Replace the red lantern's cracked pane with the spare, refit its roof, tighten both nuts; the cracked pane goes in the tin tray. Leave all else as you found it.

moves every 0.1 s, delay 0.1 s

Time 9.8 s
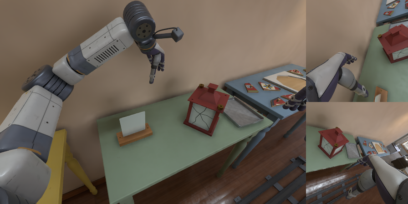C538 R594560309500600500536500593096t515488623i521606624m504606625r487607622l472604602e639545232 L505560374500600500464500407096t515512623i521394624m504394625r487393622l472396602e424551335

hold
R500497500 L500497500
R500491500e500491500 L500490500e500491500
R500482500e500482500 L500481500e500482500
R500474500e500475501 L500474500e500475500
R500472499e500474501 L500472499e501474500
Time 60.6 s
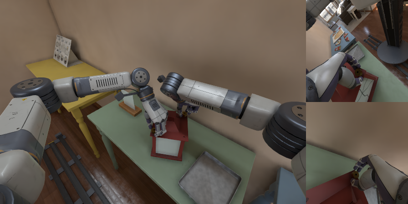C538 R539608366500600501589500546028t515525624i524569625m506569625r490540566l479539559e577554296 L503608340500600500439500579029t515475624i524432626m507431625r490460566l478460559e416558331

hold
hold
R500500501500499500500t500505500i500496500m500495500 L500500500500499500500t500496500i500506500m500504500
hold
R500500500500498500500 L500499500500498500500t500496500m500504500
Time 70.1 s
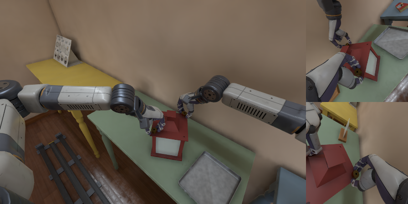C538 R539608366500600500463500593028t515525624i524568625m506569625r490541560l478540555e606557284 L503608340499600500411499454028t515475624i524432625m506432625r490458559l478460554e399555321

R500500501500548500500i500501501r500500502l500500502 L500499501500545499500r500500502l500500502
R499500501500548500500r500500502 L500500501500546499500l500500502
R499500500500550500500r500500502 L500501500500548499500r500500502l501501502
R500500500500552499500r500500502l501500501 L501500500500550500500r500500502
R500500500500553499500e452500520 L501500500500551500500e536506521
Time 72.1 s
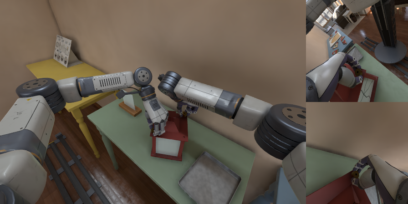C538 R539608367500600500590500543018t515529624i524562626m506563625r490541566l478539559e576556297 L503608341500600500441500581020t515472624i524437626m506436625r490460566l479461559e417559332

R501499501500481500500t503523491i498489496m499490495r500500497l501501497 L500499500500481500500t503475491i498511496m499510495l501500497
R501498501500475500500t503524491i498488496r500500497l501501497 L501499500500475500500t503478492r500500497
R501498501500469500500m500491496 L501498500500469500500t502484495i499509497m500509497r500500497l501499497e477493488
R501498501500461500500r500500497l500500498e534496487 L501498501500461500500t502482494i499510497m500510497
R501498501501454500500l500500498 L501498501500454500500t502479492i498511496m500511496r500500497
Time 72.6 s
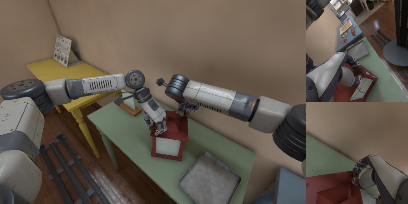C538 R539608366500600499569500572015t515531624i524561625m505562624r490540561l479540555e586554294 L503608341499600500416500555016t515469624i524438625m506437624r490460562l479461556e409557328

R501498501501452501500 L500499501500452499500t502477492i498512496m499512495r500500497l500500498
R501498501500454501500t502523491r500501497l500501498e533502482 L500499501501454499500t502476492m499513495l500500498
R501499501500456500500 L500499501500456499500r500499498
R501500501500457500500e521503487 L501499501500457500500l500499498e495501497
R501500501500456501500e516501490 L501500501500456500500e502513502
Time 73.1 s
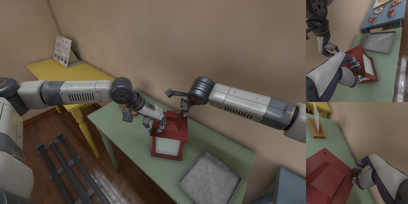C538 R539607367501600499499501600015t515532624i524562625m506562624r490541557l479541552e602554287 L503607341500600500402500481016t516469624i524438625m506437625r490460558l479460553e399553321

R501499501500456501500r499501499l500501499 L501500501500456500500t502477491r499499499e509523507
R501499501501456501500 L500500501500456500500
R500500501500457501500 L500500501500456500500
R500500501500467501500 L500499501501466500500t502478492m500512495r500499499l500499500
R500499501500482501500 L500499502501482500500
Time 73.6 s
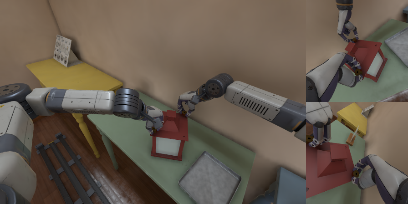C538 R539607366501600500432501573015t515532624i524562626m506562624r490542556l478542551e605558284 L503607341500600500441500419016t516468624i524439625m506438625r490459557l479459551e404559325

L500500501500495500500
L500500501
L500500501t501478492i498510497m499511495r500499499
Lt501482494i498508498m499509496
Lt501479493i498509497m499510495
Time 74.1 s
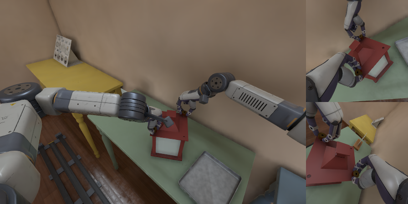C538 R539607367500600500421500561015t515532624i524562626m506562624r490542556l478542551e604561285 L503607341500600500454500411016t516469624i524439625m506438625r490458556l478458551e408560327

R500496500t501522492i498487495r500501499 L500496501
R500489500 L500489501t501480493m500510495
R509485497500502500500 L492488500500505500500
R524487492500505500500 L481493497500511500500t501483494i499507497m500509496
R537499487500507500500e529497477 L470505495500516500500t501484495i499507498m500508497
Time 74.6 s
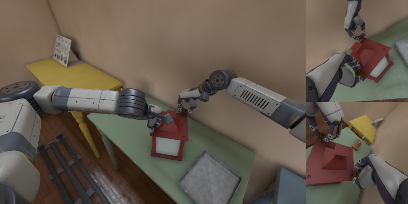C538 R540603366500600500421500562015t514532624i525561625m506563624r490543556l478542551e604559284 L502604341500600500452500412016t515469624i524439625m506438625r490457556l478458551e406559326

R543514484500508500500t503518494i497490497m500492497e531502474 L466516495500519500500t501483495
R538533486500509500500t503515495i498492497m501494497 L466525499500520500500
R528547491500509500500 L468530505500521500500m500509496
R515555495499508500500i498491497 L473531513500521500500t502481493i498509497m500510495
R507557498499508500500t502515495m500493498 L480532521499521500500t502479493i498510497m500511495
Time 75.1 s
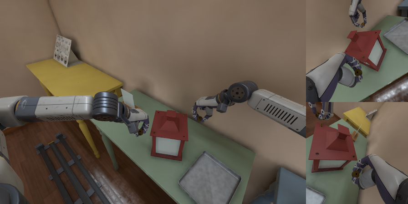C538 R558613360500600500431500572016t514532624i524562625m506563624r490543556l478542551e617562274 L487612340500600500428500431016t515469624i524439625m506437625r490457556l478458551e387559309

R502558499500508499500t502516495i498490497 L489531528500520500500t503477491i498511496m499512494
R501558500501509499500t502515496e494524500 L495530533500520500500t503477491
R500553500501508500500t503516495m499492497e493520501 L499530533501521500500t503476491
R500543500500505500500t503519493i497489496m499491496 L501533530501521500500i498511496
R499532500500503500500t503522492i497488496m499491496 L501537524501521500500
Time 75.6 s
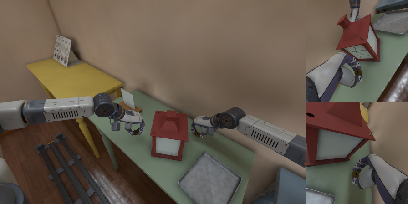C538 R560641360500600500442500581016t514532624i524562625m506563625r490543556l478542551e616575272 L481627353500600500408500460016t515469624i524439625m506437625r490457556l478458551e387562309

R500521500m500491496 L500540517500521500500
R501512500t503521492 L500538510500518500500
R500505500 L500533504501513500500
L500526501501507500500
L500520500t501484495i498508498m500509497
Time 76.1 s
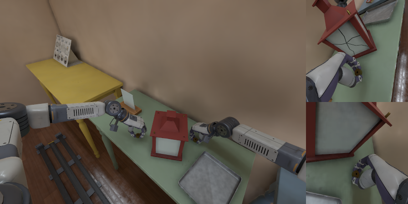C538 R560651360500600500444500583015t514532624i524562625m506563624r490543556l478542551e613580272 L481646361500600500400500490016t515469624i524439625m506438625r490457556l478458551e395570316

Rt503518494i498489496m500492497 L500512500
Rt502514496i498490497m500494498 L500505500i498508497
Rt503516495 Lm500509496
Rt502515496 Lt502482494m500510496
Rt502515495 Lt502484495i499507498m500508496
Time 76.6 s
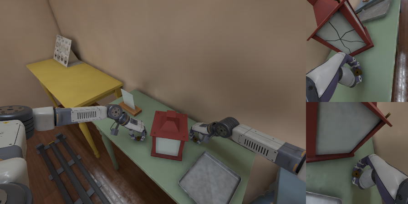C538 R560651360500600500444500583016t514532624i524562625m506563625r490543556l478542551e613580273 L481651361500600500400500492016t515469624i523439625m506438625r490457556l478458551e397573317

Rt502511497i499493498m500496498 Lt501488497i499505499m500506498
R500501500500499500500t501503499i500498499m500499499 Lt500497499i500502499m500502499
Rt500499500i500501500m500501500 L500501500500499500500t500501500i500499500m500499500
R500501500500499500500t500497500i500504500m500503500 Lt500503500i500497500m500497500
R500500500500499500500t500495500i499507500m500506500r500500501 L500501500500499500500t500505500i500494500m500495500r500500501
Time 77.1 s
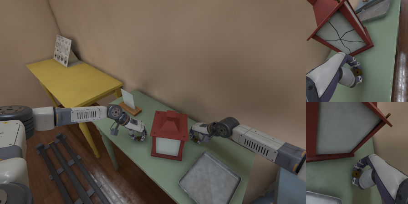C538 R560651360500600500443500582018t515530624i524563625m506563624r490543556l478542551e613580272 L481651361500600500400500492018t515471624i524438625m506437625r490457556l478458551e397573317

R500500500500499500500t500481500i500520500m500520501r500499502l500499501 L500501500500499500500t500507500i500492500m500493500r500501502l500500503
R501497501i500517500m500517501r500498506l501498505 L500498500t500505500i500494500m500495500r500502506l500501504
R501487500500501500500t500488500i500511500m501511501r500499504l500498504 L500488500500501500500t500502500i500497500r500501504l501502506
R500473500500504500500r500499503l501498506 L500476500500503500500r500503504l500501503e497490500
R500459500501509500500r500498503l500499504 L502463500500505498500r500502504e495486499
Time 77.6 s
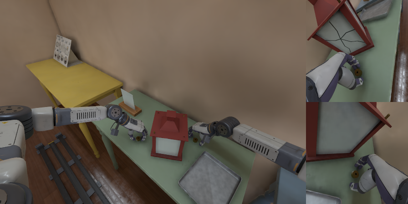C538 R560650359500600500443500582054t514513624i524582626m506582625r490541560l479540554e614579272 L481650361500600500400500491033t515477624i523430625m506429625r490459560l478459555e396572316

R500450500501512501500t501500500r500498504l501500504 L503454500500506497500l500500502e495485499
R500445500501514501500l500500502 L507450500500507496500e497487500
R499445500501515501500r500500502 L510449500500508496500r500499502e500489502
R496445500501515500500r500501501 L514450499499508496500e502489504
R491447498501515500500r500501501 L516451499499508496500l500501501e507489508
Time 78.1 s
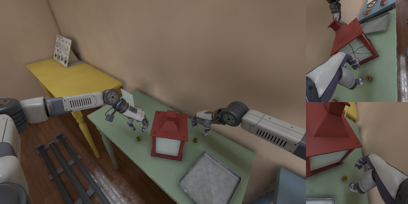C538 R560626360499600502460498592054t515512624i523582626m507582626r490539565l478539559e619567271 L484628361505600500400505502032t515477624i523430625m506429625r490461565l478460558e394566316

R482449497501515500500r500501501 L518452499499508496500
R473453496501514501500e490473513 L518454500500508496500
R464461495501514501500 L515463499500506497500l501500501
R458466494501515500500 L511472500499504498500
R453471493501515500500 L506485500499502499500
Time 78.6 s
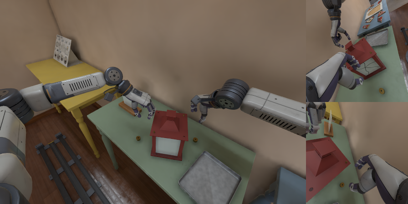C538 R550601358499600504484496599054t515512624i523582626m507582626r490540566l478539559e616554276 L492605361511599499402511515032t515477624i523430625m506429625r490460566l478461559e398561320

R451473493501515500500
R449477492501515500500
R453483493501514500500e459482524
R465497495501510500500e467491518
R478509497501507500500
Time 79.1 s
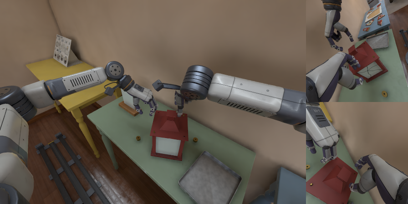C538 R526589354500600506510494599054t515512624i523582626m507582626r490540566l478539559e598546288 L494601361512599498402512517032t515477624i523430625m506429625r490460566l479461560e399560321

R491511498
R498505499500501500500
hold
hold
hold
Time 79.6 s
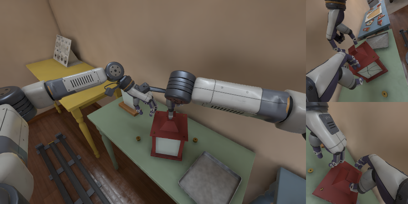C538 R520592353501600507516493598054t515512624i523582626m507582626r490540566l478539559e592546291 L494602361512599498402512517032t515477624i523430625m506429625r490460566l479461560e399560321

hold
R500507500
R500514500
R500518500
R500516500
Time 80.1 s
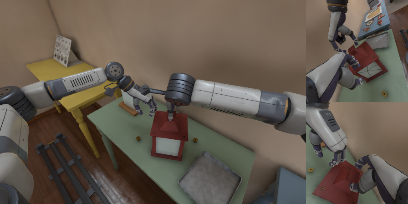C538 R520594353501600507516493598054t515512624i523582626m507582626r490540566l478539559e593548291 L494602361512599498402512516032t515477624i523430625m506429625r490460566l479461560e399560321

R500511500
hold
hold
hold
hold
hold
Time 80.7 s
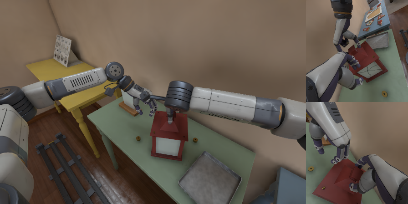C538 R520599353501600507516493598054t515512624i523582626m507582626r490540566l478539559e593551291 L494602361512599498402512516032t515477624i523430625m506429625r490460566l479461560e399560321

R500499499
hold
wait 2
Rt502516501i498486500m497486500
Rt502526500i499489501m497487501
Rt503527499i499489501m497487500
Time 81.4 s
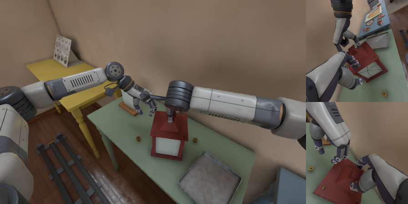C538 R520599353501600507516493598041t516519625i522575626m505575626r490540566l478539559e593550291 L494602361512599498402512516032t515477624i523430625m506429625r490460566l479461560e399560321

Rt502519498i499488499m500486498
Rt502523495i500488499m500485497
Rt503534489i500486499m501484496
Rt503538486i500486498
Rt502538486i499484497
Rt501538485
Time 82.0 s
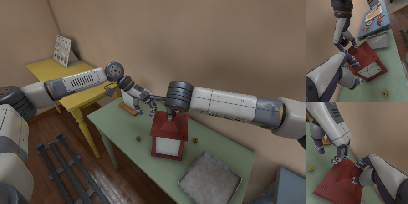C538 R520599353501600507516493598024t517531626i523572628m503569628r490540566l478539559e593550291 L494602361512599498402512516032t515477624i523430625m506429625r490460566l479461560e399560321

Rt499538485
hold
hold
R500494501
R501487501
R505478499
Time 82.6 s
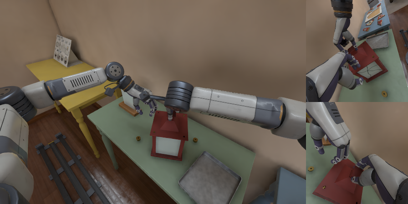C538 R520598353501600507516493598024t516532626i524573628m503570628r490540566l478539559e593550291 L494602361512599498402512516032t515477624i523430625m506429625r490460566l479461560e399560321

R511474494e511484493 L501500499
R527474487e524483485 L508501497
R542478480 L516503494
R553485476 L526508490
R555489475 L530514488
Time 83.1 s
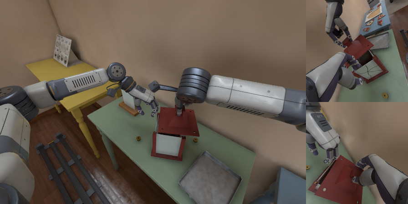C538 R530587349501600507516493598024t514533626i524573628m504571629r490540566l478539559e602544285 L497602360512599498402512516032t515477624i523430625m506429625r490460566l479461560e401560322

R555492474e544499460 L523519491
R553492475e541499457 L511518495
R552491475e538500454 L503512499
R553491475e536501450
R554492475e532502448
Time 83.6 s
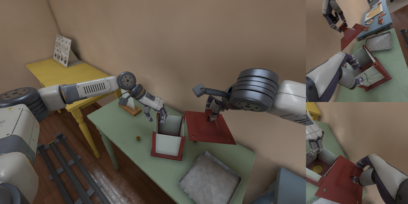C538 R557583336501600507516493598024t513533626i524573628m504571629r490540566l478539559e624544265 L505609356512599498402512517032t515477624i523430625m506429625r490460566l479461560e405563325

R555492474e529502444
R554492474
R553491475
R553491476
R554491475
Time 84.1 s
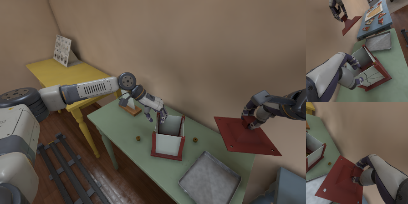C538 R584579324501600507516493598024t513533626i524573628m504571629r490540566l478539559e638546238 L505610356512599498402512516032t515477624i523430625m506429625r490460566l479461560e405563325

R555491474
R553492475
R546493478 L500500499
R535494484
R520496491
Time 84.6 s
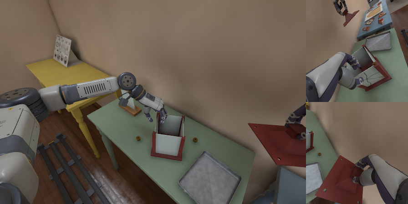C538 R610576312501600507516493598024t513533626i524573628m504571629r490540566l478539559e642550213 L505610356512599498402512516032t515477624i523430625m506429625r490460566l479461560e405563325

R508498497
hold
R499499500
hold
hold
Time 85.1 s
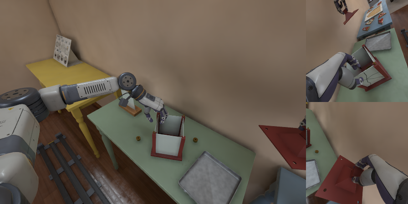C538 R616575310501600507516493598024t513533626i524573628m504571629r490540566l478539559e642550208 L505610356512599498402512516032t515477624i523430625m506429625r490460566l479461560e405563325

hold
L500499499
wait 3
L500508500
L500517500e501504500
L500523500e501504500
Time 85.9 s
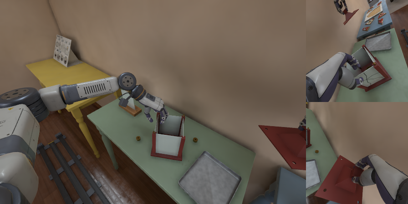C538 R616575310501600507516493598024t513533626i524573628m504571629r490540566l478539559e642550208 L506610356512599498402512516032t515477624i523430625m506429625r490460566l479461560e405564325

L500522500
L500514499
hold
L500500500
hold
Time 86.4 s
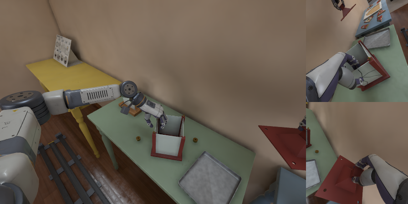C538 R616575310501600507516493598024t513533626i524573628m504571629r490540566l478539559e642551208 L506619356512599498402512516032t515477624i523430625m506429625r490460566l479461560e406566325

hold
Lt500495500i500505500m500505500
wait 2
Lt500496500i500505500m500505500
Lt500496500i500505500m500505500
Lt500496500i500505500
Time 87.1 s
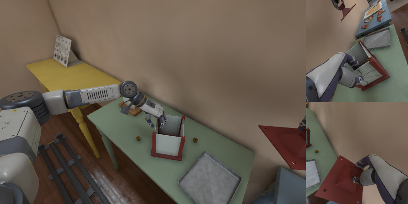C538 R616575310501600507516493598024t513533626i524573628m504571629r490540566l478539559e642551208 L506619356512599498402512516022t515472624i523435625m506435625r490460566l479461560e406566325

Lt500496500i500505500m500505500
Lt500496500i500505500m500505500
Lt500496500i500505500m500505500
Lt500496500i500505500m500505500
Lt500496500i500505500m500505500
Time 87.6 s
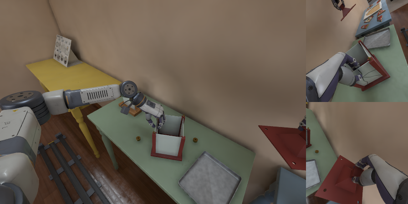C538 R616575310501600507516493598024t513533626i524573628m504571629r490540566l478539559e642551208 L506619356512599498402512516008t515466624i524443625m506443625r490460566l479461560e406566325

Lt500496500i500505500m500505500
Lt500496500m500504500
Lt500499499i500502499m500501499
Lt502481493i497510496m499508495r500500499l500500498
Lt505465481i495518491m498516489r500500497
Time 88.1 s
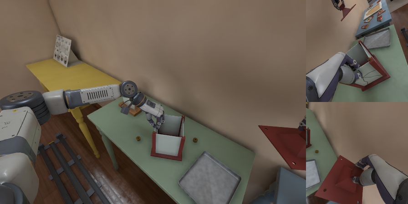C538 R615575310501600507516493598024t513533626i524573628m504571629r490540566l478539559e641551208 L506619356512599498402512516000t515463625i524447626m506447626r490460566l479461560e406566325

Lt507456471i493524487m498522485l501500497
Lr500500497
L500494500i493524487m497522486r500500497l501500497
L500484500t507458473r500500497
L500470500r500500497l500500498
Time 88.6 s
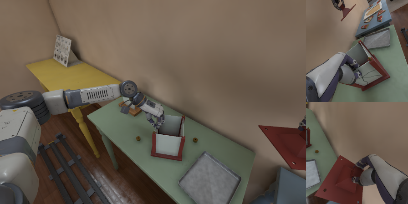C538 R616575310501600507516493598024t513533626i524573628m504571629r490540566l478539559e641551208 L506618356512599498402512516000t515459623i524448626m506448625r490460562l479461556e406566325

L500457500r500500497l500500498
L500447499
L499441499i493524486r500499498l500499498e502478503
Re500498499 L499440500e501476504
L500441500e504478503
